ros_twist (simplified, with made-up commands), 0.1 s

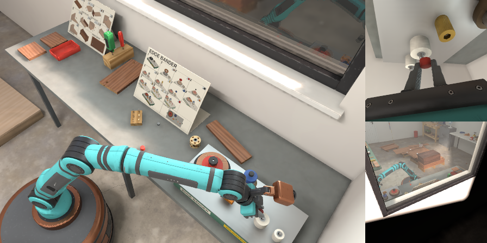R 495 -926 146, 30 -52 -80, 87 50 0, 22. Base. Camera -23 -933 1175, 51 38 -77, 62 -79 2

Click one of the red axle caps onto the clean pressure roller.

twist: {linear: {x: 0.001, y: -0.011, z: 0.000}, angular: {x: -0.01, y: -0.02, z: -0.08}}
gripper: {position: 0.000}
cmd_vel: {linear: {x: 0.000, y: 0.000}, angular: {z: 0.00}}
